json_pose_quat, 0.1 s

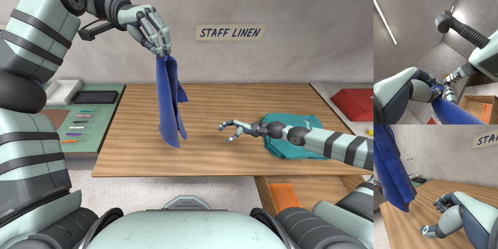R 427 -173 1011, -32 79 -53, 93 38 0, 52, tips 12 7 104, 18 72 105, 3 72 105, -11 73 102. L 420 59 1374, -39 -56 -73, 44 59 -68, 0, tips 12 -40 102, 19 -47 106, 3 -49 106, -11 -41 102. Base. Head 0 55. Camera 127 -1 1518, 57 0 -82, 0 -100 0
{"right": {"position": [0.427, -0.173, 1.011], "rotation": [0.403, -0.488, -0.725, -0.271], "gripper": 0.052, "thumb": [0.012, 0.007, 0.104], "index": [0.018, 0.072, 0.105], "middle": [0.003, 0.072, 0.105], "ring": [-0.011, 0.073, 0.102]}, "left": {"position": [0.420, 0.059, 1.374], "rotation": [0.108, -0.289, -0.885, 0.349], "gripper": 0.000, "thumb": [0.012, -0.040, 0.102], "index": [0.019, -0.047, 0.106], "middle": [0.003, -0.049, 0.106], "ring": [-0.011, -0.041, 0.102]}, "base": [0.000, 0.000, 0.000], "head": [0.000, 0.960]}

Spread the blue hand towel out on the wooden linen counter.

{"right": {"thumb": [0.013, 0.007, 0.104]}, "left": {"position": [0.421, 0.058, 1.374], "thumb": [0.016, -0.060, 0.091], "index": [0.016, -0.030, 0.098], "middle": [0.004, -0.038, 0.101], "ring": [-0.011, -0.042, 0.102]}, "head": [0.000, 0.957]}
